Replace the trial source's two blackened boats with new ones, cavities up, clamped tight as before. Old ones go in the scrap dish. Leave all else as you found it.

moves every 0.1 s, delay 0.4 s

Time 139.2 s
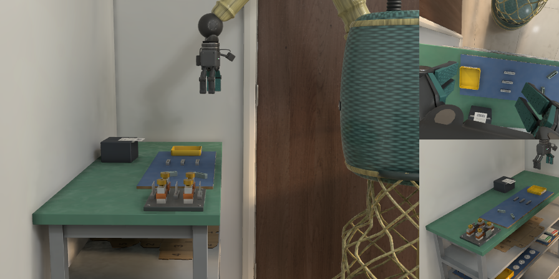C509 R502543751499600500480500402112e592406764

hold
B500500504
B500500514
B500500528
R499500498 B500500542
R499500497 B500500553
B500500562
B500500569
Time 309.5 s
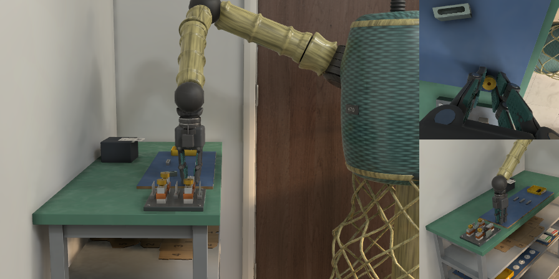C509 R487597651500600500599500487034e499471750

R500475496500512500493e507485502
R500478491500530501500e508482492
R501485486501544500500e508480481
R500491484501549500500e508480476
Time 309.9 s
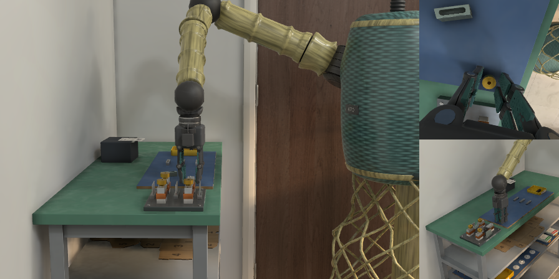C509 R487593651500600500599500487033e500469750

R501494484500549500500e508481474
R501496485500549500500e509481473
R501495485500549500500e510481471
R500495484500549500500e511481471
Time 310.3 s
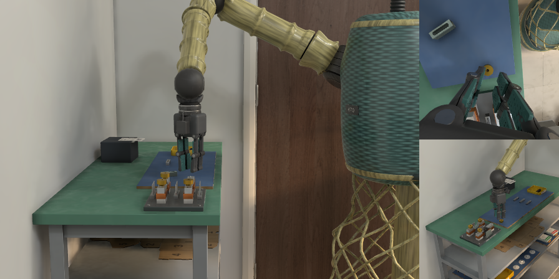C509 R487586646500600500576500435026e503461744

R501495484500549500500e513480469
R501495485501550501500e515480468
R501496485501550501500e516481467
R501495484500549500500e518481467
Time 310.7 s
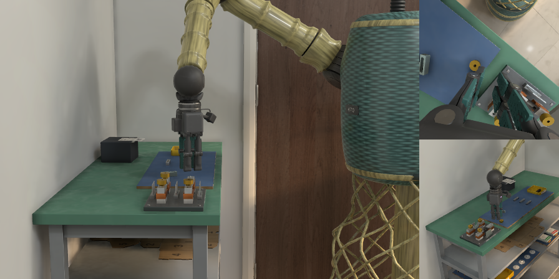C509 R487584639500600500514500401026e507452732

R500495485500549500500e520481466
R500495485500549500500e521482466
R501496485500549500500e522484465
R501497484500549501500e523486464
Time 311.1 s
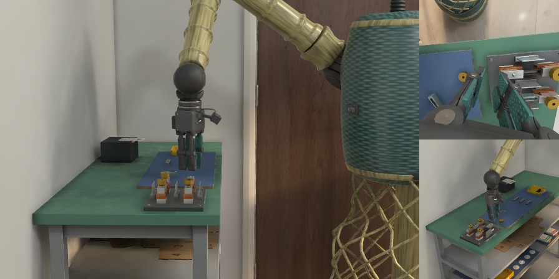C509 R487583633500600500443500418026e514444718

R501504487500541501500e521491463
R501516492500527500500e516499463
R500522496500514500500e510504468
R500519498e505506478
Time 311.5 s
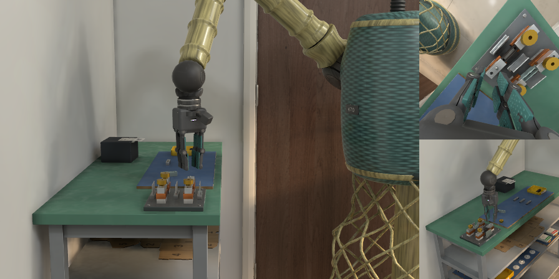C509 R487581626500600500403500477026e523437702

R500511500500500500486e502504488
Re501501495
hold
hold
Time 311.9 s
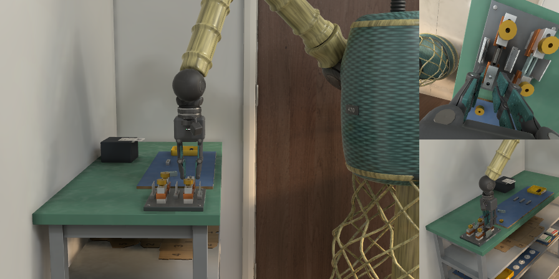C509 R487588624500600500400500504026e527438689

hold
R500500500500500500494
hold
hold
hold
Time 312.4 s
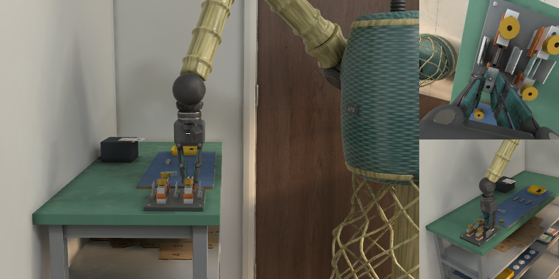C509 R487590624500600500400500503018e528438688

hold
R500501500
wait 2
R500493500
R500485500e505492507
R500479500e506489510
R499479502e506489511
R495487511e501492514
R489495521e496495518
R482501533e491498524
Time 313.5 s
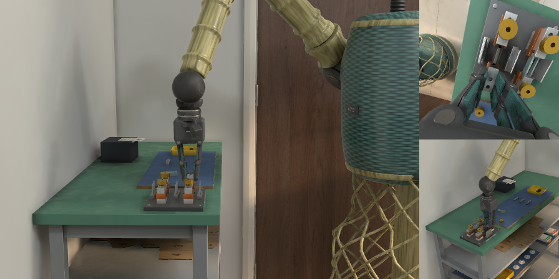C509 R487586624500600500400500503018e529436690

R479505542e488501529
R477508547e486503532
R477510547e486504531
R479516541e486508524
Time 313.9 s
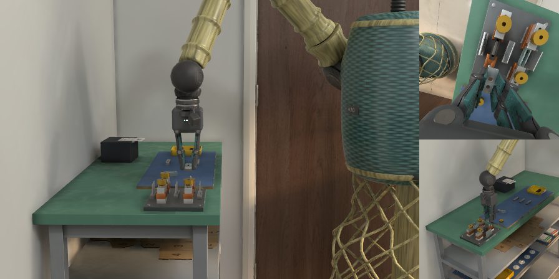C509 R484581630500600500400500503018e528433698

R484523532e486513514
R491524519e488513503
R496521508e491511496
R499515501e494508493
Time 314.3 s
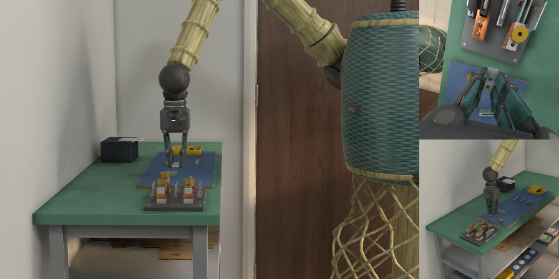C509 R475585650501600500400501503018e522436711

R501511499e496506494
Re499503497
R500501500
hold
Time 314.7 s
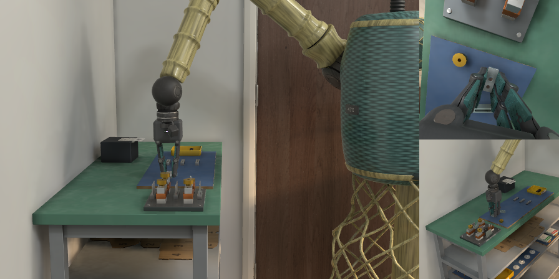C509 R471595657501600500400501503018e517441711

hold
R500500500500500500510
R500500500500500501508
hold
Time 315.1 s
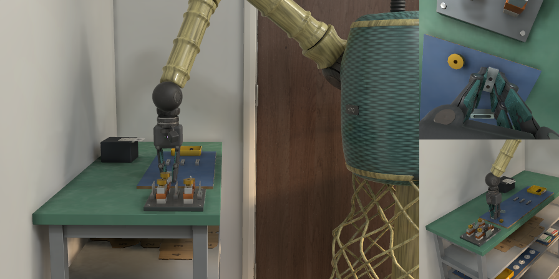C509 R471597657500600500400500503018e517442711

R501500500500500500500
R501498500
R500488499
R502477495500500500495
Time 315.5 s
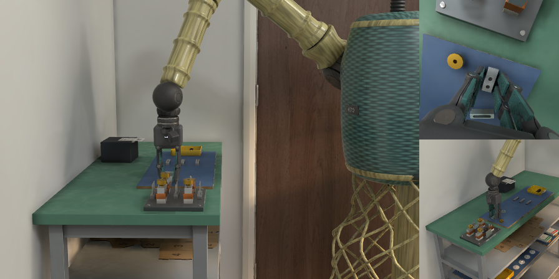C509 R471597657500600500400500503026e517442710

R508473481e512486498
R515477465e512490486
R518484454e513494474
R520489449e513497467
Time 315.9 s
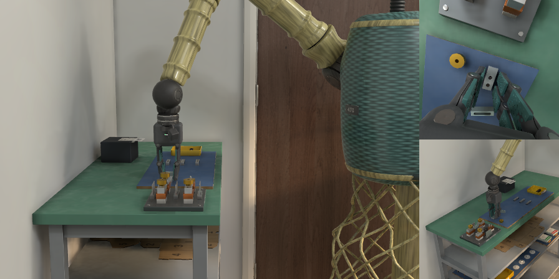C509 R471592657500600500400500503021e519439711

R520490448e512499466
R520491449e512501467
R520495450e511504468
R518500455e509506470
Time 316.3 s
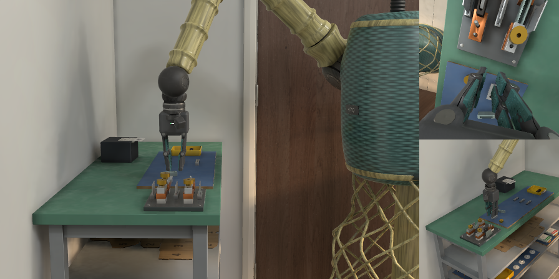C509 R478584639500600500400500503021e525435701

R511511472e502510478
R505521489e496513486
R500521499e494511492
R499514501e495507496
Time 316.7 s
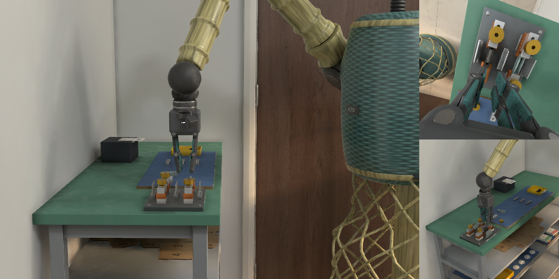C509 R486582618500600501400500503021e530437687

R500506500
hold
hold
R500500501500500500487
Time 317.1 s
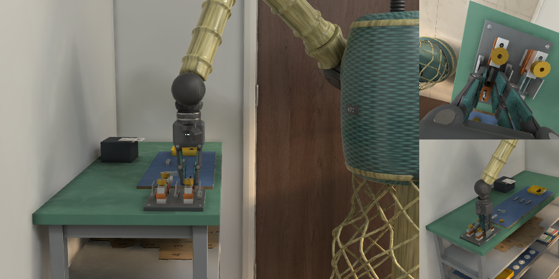C509 R487590615500600500400500503021e528441682

hold
hold
hold
hold
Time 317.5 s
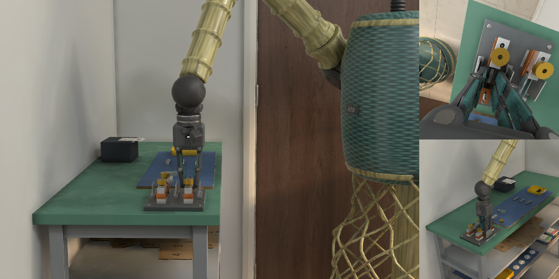C509 R487590615500600500400500503018e528442682

hold
R500499499502500500500
R500497498506500500500
R500496498510500500500
R501496497512500500500
R501497499509500500500
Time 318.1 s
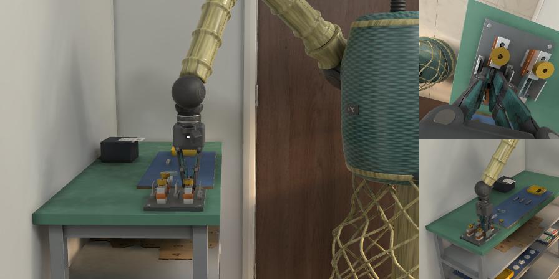C509 R487590615500600501400500503012e528442681

R500498502
R500499506501500500500
R500500507
R500499504
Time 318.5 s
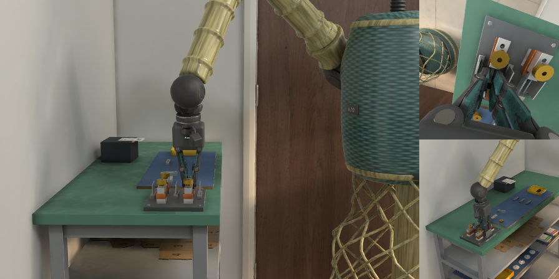C509 R487589614500599516400500503012e532443672

R500496502501500500500
R500495501
hold
hold
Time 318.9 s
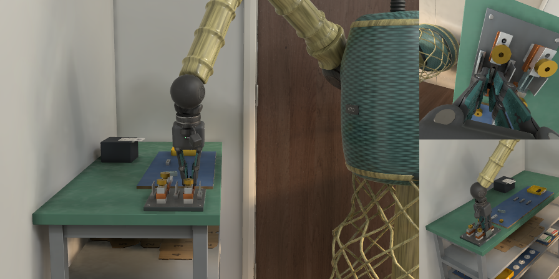C509 R487589616500599516400500503012e533443673

hold
R501488500e501494507
R500476503e504486514
R498474520e504480523
R497481539499500500500e501478533
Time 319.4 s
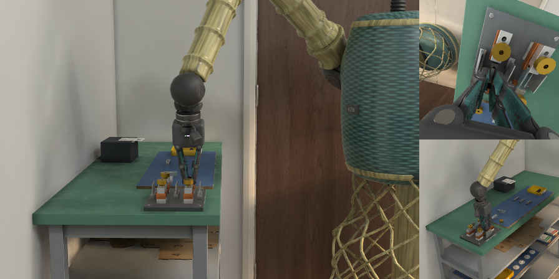C509 R487588616500598517400500503012e533442673

R495491554498500500500e498479540
R495498561498500499500e496483542
R495501563498500499500e495486543
R495501563e496487543
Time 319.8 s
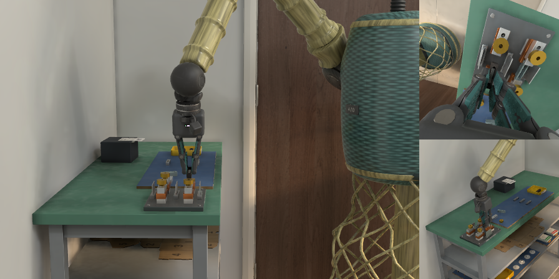C509 R487579622500599517400499503012e535434682

R495501563499501500500e497488543
R494501563499501500500e498490544
R494501563499500500500e498491545
R495501563499500500500e500492546
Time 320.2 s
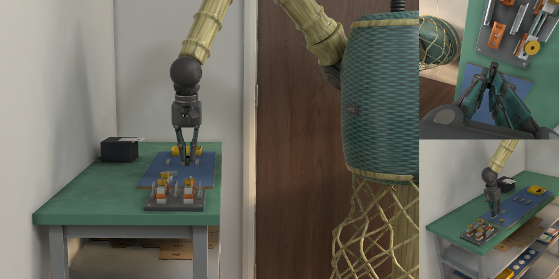C509 R485578648501599513400500503012e533428701

R495501562498500500500e501494546
R495501562e502495548
R495501563499500500500e503497549
R494501563499500501500e504498549
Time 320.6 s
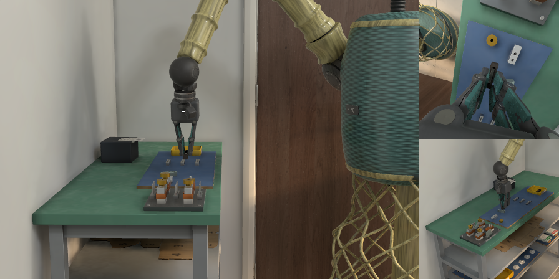C509 R483579675500599511400500503012e532424721

R494501563499500500500
R495500562499500500500
R495501563499500500500e510504552
R494500563499500500500e512506554
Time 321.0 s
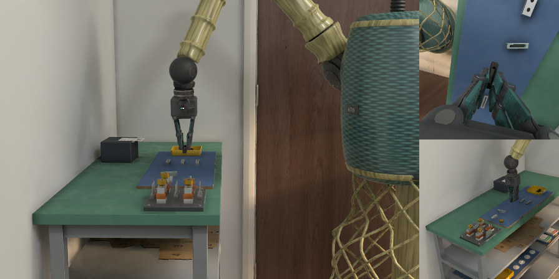C509 R481580702500600507400500503012e534423744

R494500563498500500500e514508553
R494501562e515509551
R494501562499500501500e516511550
R494500561499500501500e518511547
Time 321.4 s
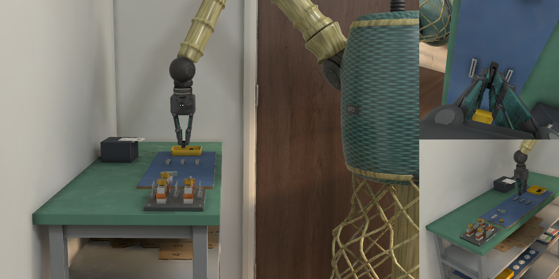C509 R479580730500600504400500503012e538425767

R495500555499500500500e517512540
R496502545e513511531
R496506529
R498510515
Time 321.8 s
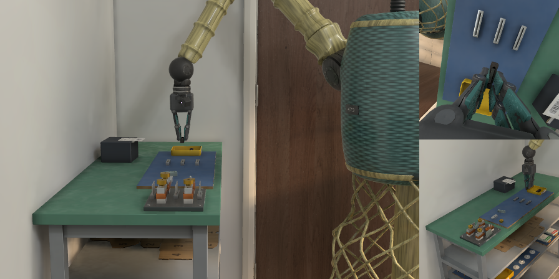C509 R477581757500600501400500503012e546430790

R499508505
hold
hold
hold
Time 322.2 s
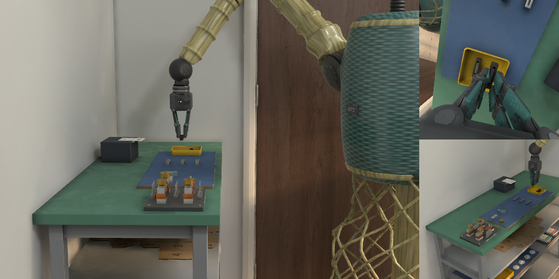C509 R476583773500600500400500503012e548434799

hold
R500499500499500500500
R500504500
R499514500
